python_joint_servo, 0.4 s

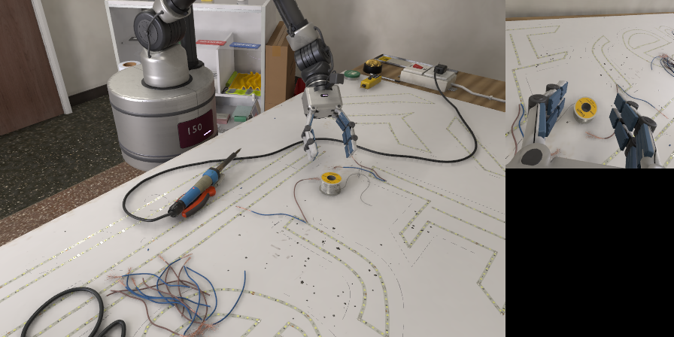R joints -15 43 103 -96 42 -42, 652 -9 98, 62 -52 -59, -64 -77 0, 79. Torso joints 36. Camera 1053 -728 585, -56 62 -56, 74 67 -1
arm.servo_j([-0.262, 0.754, 1.806, -1.668, 0.727, -0.740])
arm.gripper.move(0.079)
torso.move(0.036)

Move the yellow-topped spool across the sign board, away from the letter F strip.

arm.servo_j([-0.242, 0.792, 1.780, -1.701, 0.718, -0.719])
arm.gripper.move(0.070)
